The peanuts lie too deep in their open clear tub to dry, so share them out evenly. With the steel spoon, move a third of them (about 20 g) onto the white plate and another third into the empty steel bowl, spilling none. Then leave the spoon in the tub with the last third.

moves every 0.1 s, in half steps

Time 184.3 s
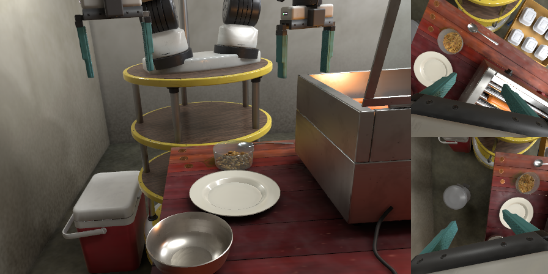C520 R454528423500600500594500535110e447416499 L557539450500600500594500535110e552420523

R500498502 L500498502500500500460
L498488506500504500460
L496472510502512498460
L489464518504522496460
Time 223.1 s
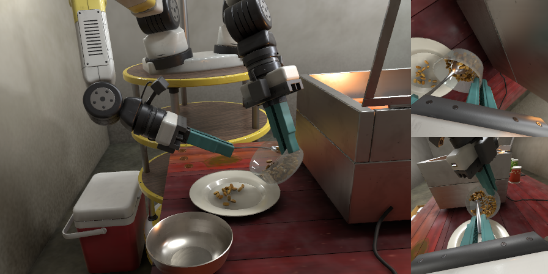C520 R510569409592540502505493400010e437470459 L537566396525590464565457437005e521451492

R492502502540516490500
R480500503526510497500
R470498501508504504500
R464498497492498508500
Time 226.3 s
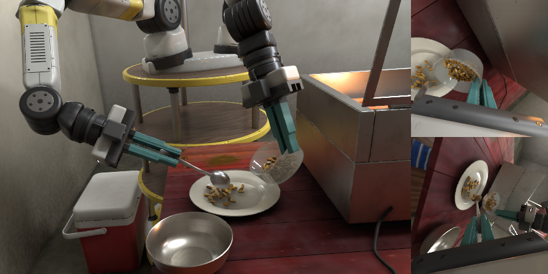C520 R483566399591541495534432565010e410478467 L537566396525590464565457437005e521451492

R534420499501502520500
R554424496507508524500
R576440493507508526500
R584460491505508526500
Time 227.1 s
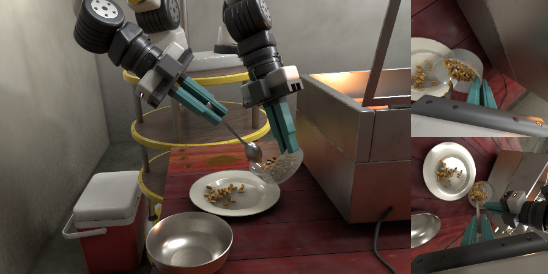C520 R505547397576564492555442560010e432449470 L537566396525590464565457437005e521451492

R502498502500502500500
L500498502
hold
L500498504
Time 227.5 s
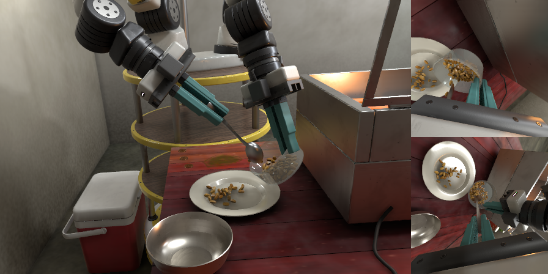C520 R506547397576564491556442559010e432449470 L537566396525590464565457437005e521451492

hold
hold
hold
hold
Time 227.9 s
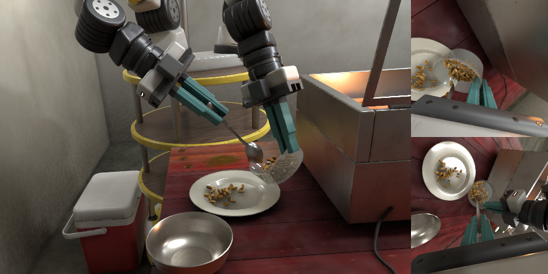C520 R506547397576564491556442559010e432449470 L537566397525590464565457437005e521451492

hold
hold
hold
hold
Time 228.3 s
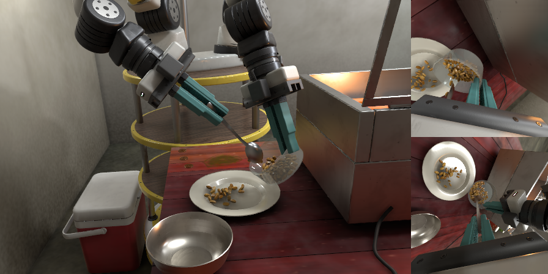C520 R506547397576564491556442559010e432449470 L537566397525590464565457437005e521451492

hold
hold
hold
hold
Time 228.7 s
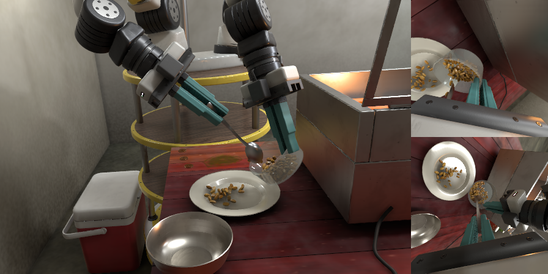C520 R506547397576564491556442559010e432449470 L537566397525590464565457437005e521451492

hold
hold
hold
hold
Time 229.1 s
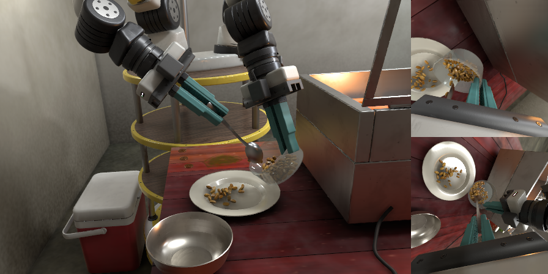C520 R506547397576564491556442559010e432449470 L537566397525590464565457437005e521451492

hold
hold
hold
hold
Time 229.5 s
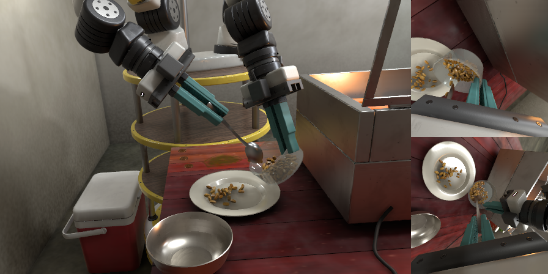C520 R506547397576564491556442559010e432449470 L537566397525590464565457437005e521451492

hold
hold
hold
hold
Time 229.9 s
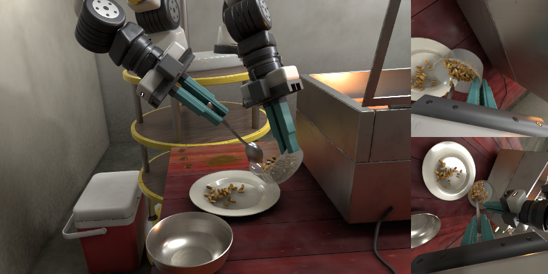C520 R506547397576564491556442559010e432449470 L537566397525590464565457437005e521451492

hold
hold
hold
hold
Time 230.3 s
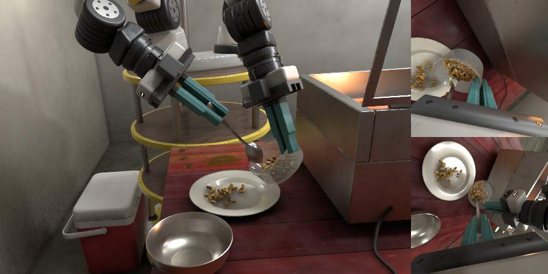C520 R506547397576564491556442559010e432449470 L537566397525590464565457437005e521451492

hold
hold
hold
hold
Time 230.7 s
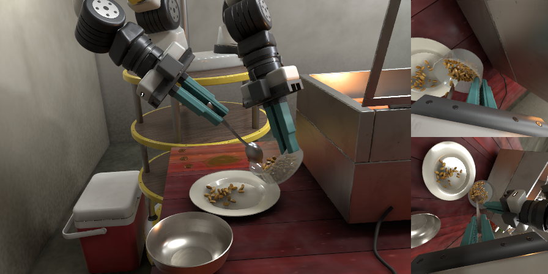C520 R506547397576564491556442559010e432449470 L537566397525590464565457437005e521451492

hold
hold
hold
hold
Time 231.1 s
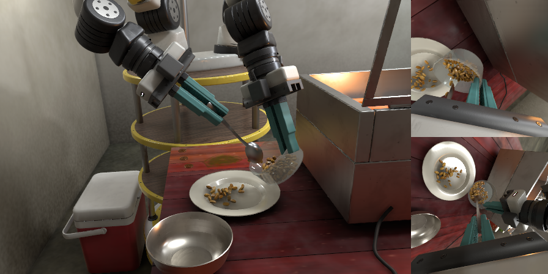C520 R506547397576564491556442559010e432449470 L537566397525590464565457437005e521451492

hold
hold
hold
hold
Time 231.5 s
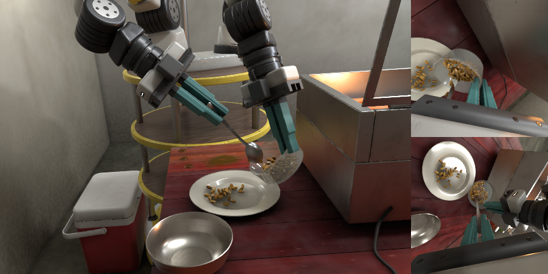C520 R506547397576564491556442559010e432449470 L537566397525590464565457437005e521451492

hold
hold
hold
hold
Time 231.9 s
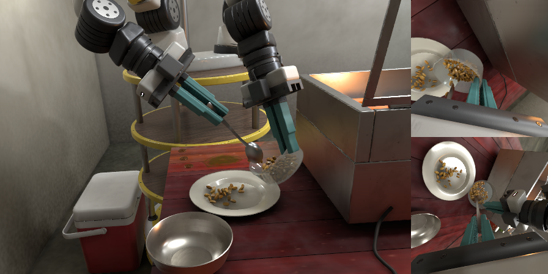C520 R506547397576564491556442559010e432449470 L537566397525590464565457437005e521451492

hold
hold
hold
hold
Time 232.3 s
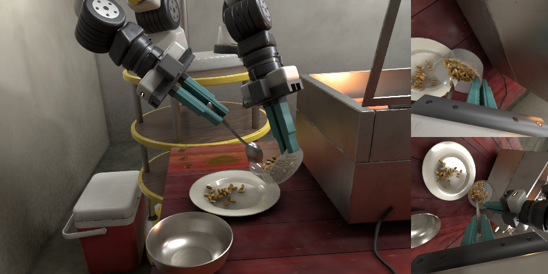C520 R506547397576564491556442559010e432449470 L537566397525590464565457437005e521451492

hold
hold
hold
hold
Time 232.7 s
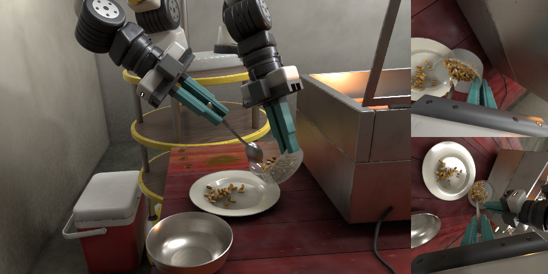C520 R506547397576564491556442559010e432449470 L537566397525590464565457437005e521451492

hold
hold
hold
hold
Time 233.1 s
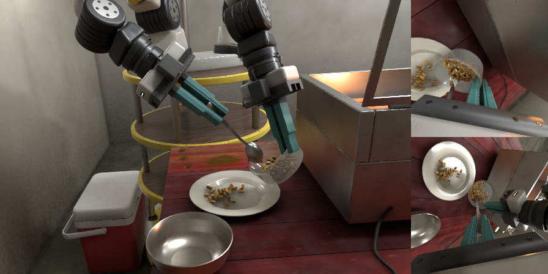C520 R506547397576564491556442559010e432449470 L537566397525590464565457437005e521451492

hold
hold
hold
hold
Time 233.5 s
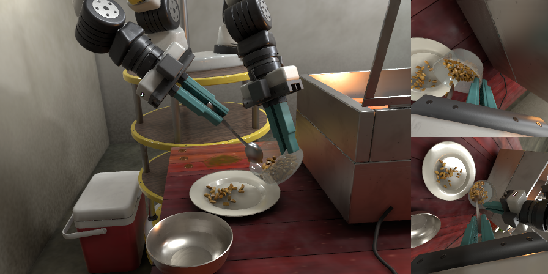C520 R506547397576564491556442559010e432449470 L537566397525590464565457437005e521451492

hold
hold
hold
hold
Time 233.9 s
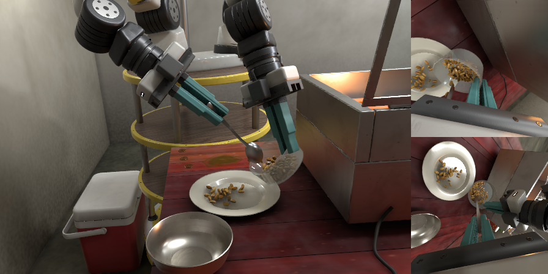C520 R506547397576564491556442559010e432449470 L537566397525590464565457437005e521451492

hold
hold
hold
hold
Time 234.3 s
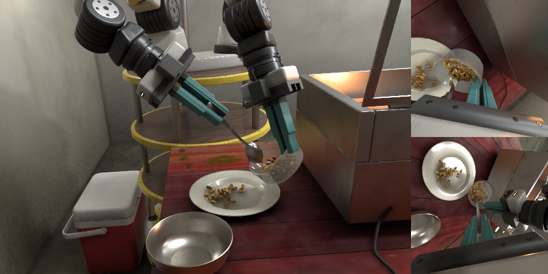C520 R506547397576564491556442559010e432449470 L537566397525590464565457437005e521451492

hold
hold
hold
hold
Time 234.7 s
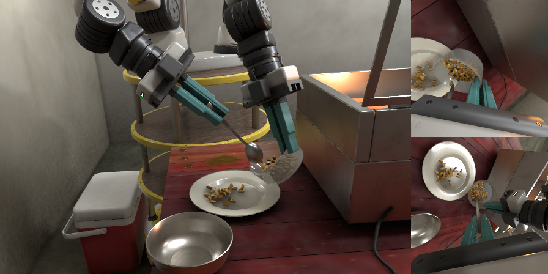C520 R506547397576564491556442559010e432449470 L537566397525590464565457437005e521451492

hold
hold
hold
hold
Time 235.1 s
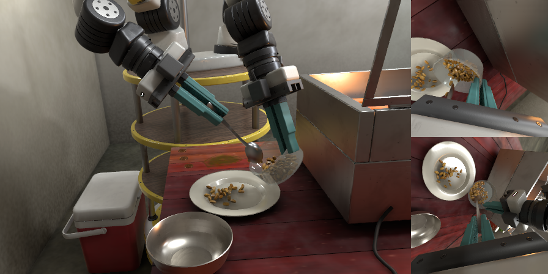C520 R506547397576564491556442559010e432449470 L537566397525590464565457437005e521451492

hold
hold
hold
hold
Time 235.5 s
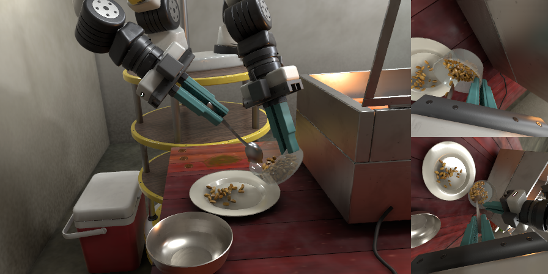C520 R506547397576564491556442559010e432449470 L537566397525590464565457437005e521451492

hold
hold
hold
hold
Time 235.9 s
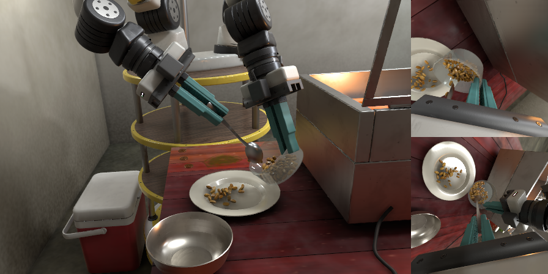C520 R506547397576564491556442559010e432449470 L537566397525590464565457437005e521451492

hold
hold
R500498504508508502500
R500502506516518505500
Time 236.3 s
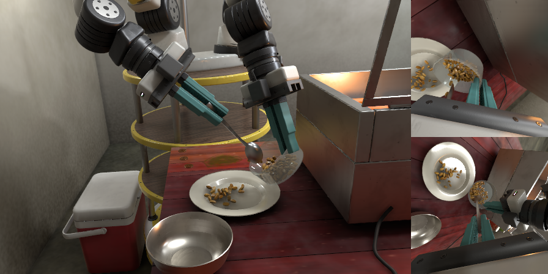C520 R505547397575565491558441556010e433448470 L537566397525590464565457437005e521451492

R506510508522522507500
R512520508522524505500
R518528505516518505500
R522532505510512502500
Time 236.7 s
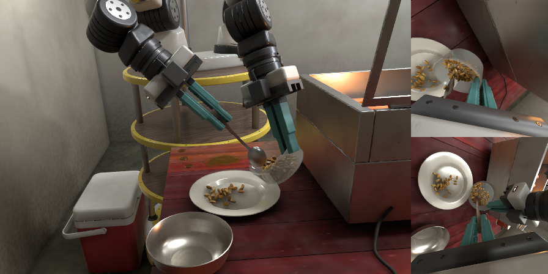C520 R507551398571569489568436537010e438447470 L537566397525590464565457437005e521451492

R520530509514516503500
R509524514524528503500
R499518520538542502500
R491516526550552498500
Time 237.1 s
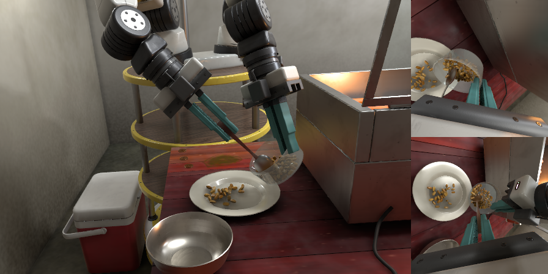C520 R510557400568572488573433510010e442446469 L537566397525590464564457437005e521451492

R489516528558554490500
R487516525561554482500
R491518526563552477500
R495520526563548475500
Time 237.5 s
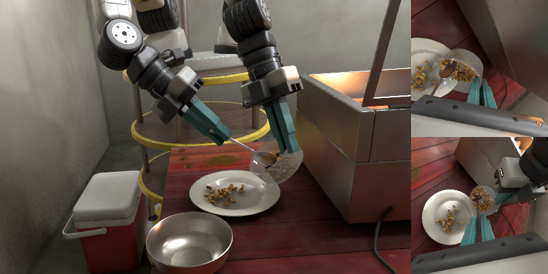C520 R507561405572569492557435450010e443448468 L537566397525590464564457437005e521451492

R501520524565544471500
R505520520565540469500
R511518514565536467500
R516518511565532467500
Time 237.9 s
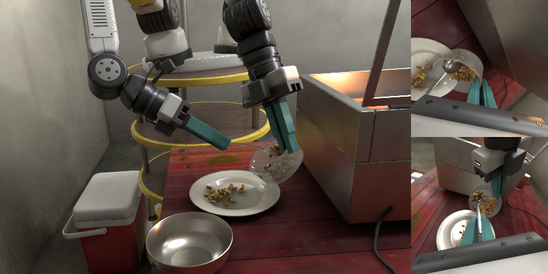C520 R508566409585553499523462410010e439459462 L537566397525590464565457437005e521451492

R514516503561528470500
R512512496557526474500
R502506498551522482500
R490502502542516490500
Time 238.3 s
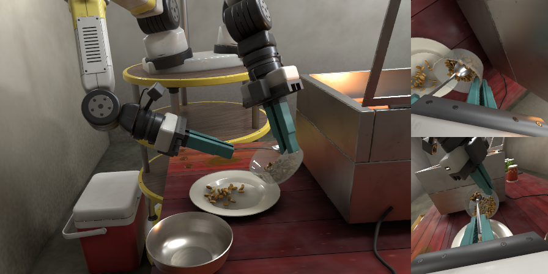C520 R510569409593537501500503400010e437472458 L537566396525590464565457437005e521451492

R480498503524508499500
R472498501508502504500
R464498499494498508500
R460500494484494507500
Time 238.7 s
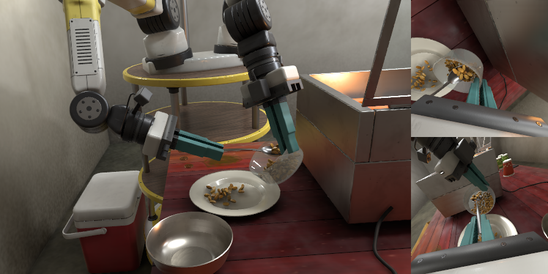C520 R503569408592538502497512401010e435471459 L537566397525590464565457437005e521451492

R456502496480492507500
R452504502482494503500
R448508508484496499500
R447512512488496496500
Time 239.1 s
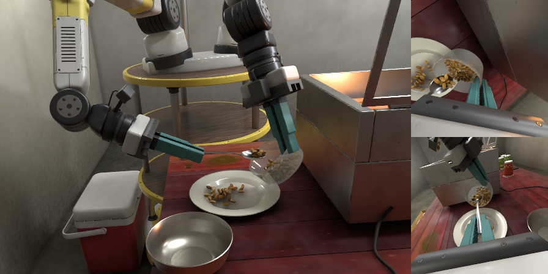C520 R493571408591541500501498400010e430472460 L537566397525590464565457437005e521451492

R451516516492496496500
R459522518494496498500
R473526521496498506500
R483528519495500514500
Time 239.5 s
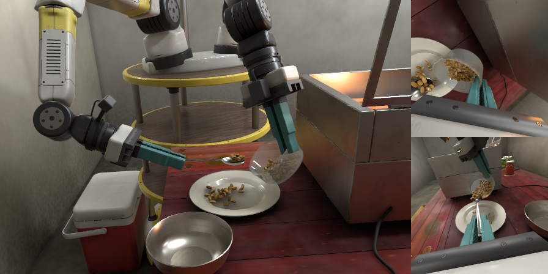C520 R484576411592540501504493400010e425475461 L537566397525590464565457437005e521451492

R493520514493498520500
R500512506489494524500
R504502496475486523500
R506498488461478520500e528472501
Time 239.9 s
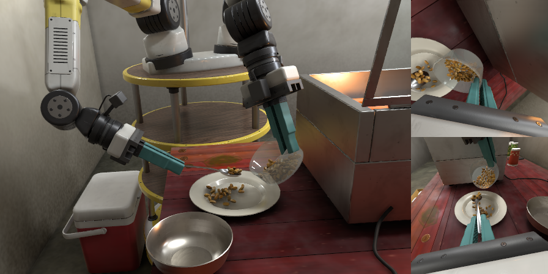C520 R483579412584554500511484402010e428469462 L537566397525590464565457437005e521451492

R509492484447470516500
R509488484439462512500
R509486484436460507500
R513486486432460503500
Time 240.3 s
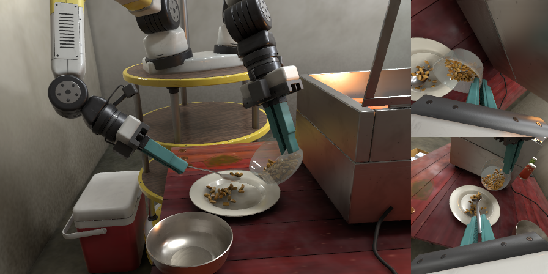C520 R485577408579561496537447424010e429464463 L537566397525590464565457437005e521451492

R510486488428458499500
R508484488424454495500
R508486490422452491500
R510484492420452489500
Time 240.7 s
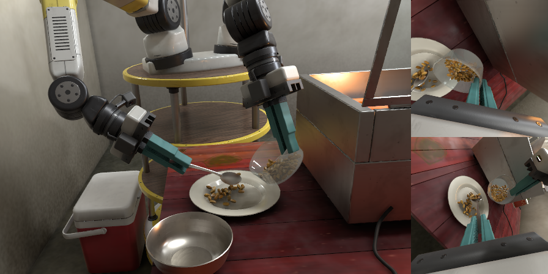C520 R487575405584554491552417480010e420468465 L537566397525590464565457437005e521451492

R510484494418452489500
R510484498420452489500
R508480502428458489500
R506474504438464492500
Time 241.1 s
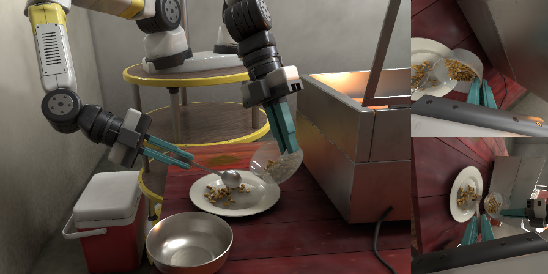C520 R489572404591542494540421546010e411478467 L537566397525590464565457437005e521451492

R506458504456476498500
R510440502476488507500
R522422497493498518500
R536416489505504524500
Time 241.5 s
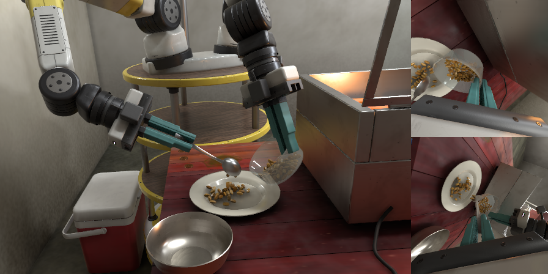C520 R491560404589545495537434566010e412468469 L537566397525590464565457437005e521451492

R553428478507508528500 L502498502
R563446469507510528500
R557464470505508522500
R539480480501506516500
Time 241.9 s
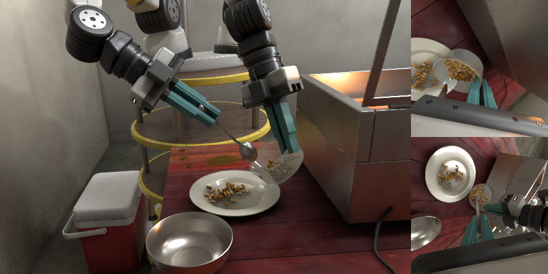C520 R502548399579560493551439561010e429451470 L537566396525590464565457437005e521451492

R520490493
hold
R500498502500500500500
L500498502
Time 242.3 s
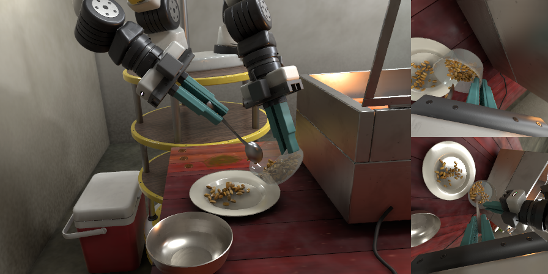C520 R505547397576564491556442560010e432449470 L537566396525590464565457437005e521451492

hold
hold
R502502502500498496500 L500496502500502496500
R504510498500498494500 L498494502500502494500
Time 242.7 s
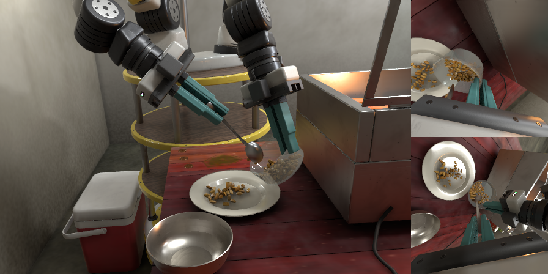C520 R506547397577564492555441560010e432450469 L537566396525590464564456437005e520451492

R512518496498496492500 L496492502500500492500
R522526497496494494500 L500494504498500492500
R522528497500500496500 L500496504
R520528503506508500500 L502496504500500498500
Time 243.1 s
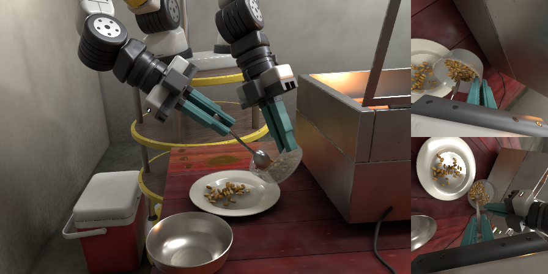C520 R509552395580560494551439561010e432457466 L537565396530588463561453437005e516452493

R510524510522522505500
R499520516538536510500 L500498502
R493514522548548510500
R491512528556556510500
